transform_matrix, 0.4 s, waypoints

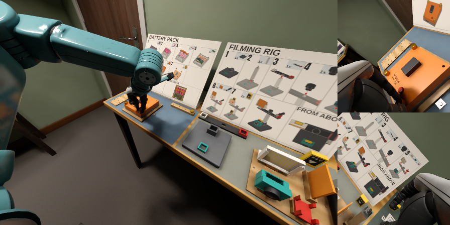R 478 -332 217, 0 0 -100, 100 0 0, 16, tips 15 25 125, 15 69 126, 6 43 74. L 531 293 54, 0 0 -100, -24 -97 0, 3, tips 15 -34 125, 16 -59 125, 6 -44 68. Base. Head 24 41. Camera 249 34 352, 69 31 -66, 41 -91 0
right matrix: 0.001 1.000 0.001 0.478 1.000 -0.001 -0.003 -0.332 -0.003 0.001 -1.000 0.217; gripper: 0.016; thumb: 0.015 0.025 0.125; index: 0.015 0.069 0.126; middle: 0.006 0.043 0.074
left matrix: 0.970 -0.242 0.000 0.531 -0.242 -0.970 0.000 0.293 0.000 0.000 -1.000 0.054; gripper: 0.003; thumb: 0.015 -0.034 0.125; index: 0.016 -0.059 0.125; middle: 0.006 -0.044 0.068
base: 0.000 0.000 0.000
head: 0.421 0.720

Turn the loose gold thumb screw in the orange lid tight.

right matrix: 0.001 1.000 0.001 0.478 1.000 -0.001 -0.004 -0.332 -0.004 0.001 -1.000 0.217; gripper: 0.017; thumb: 0.015 0.024 0.125; middle: 0.006 0.044 0.074
left matrix: 0.360 -0.933 -0.003 0.531 -0.933 -0.360 -0.003 0.292 0.002 0.003 -1.000 0.054; gripper: 0.000; thumb: 0.016 -0.047 0.120; index: 0.018 -0.047 0.121; middle: 0.006 -0.044 0.064
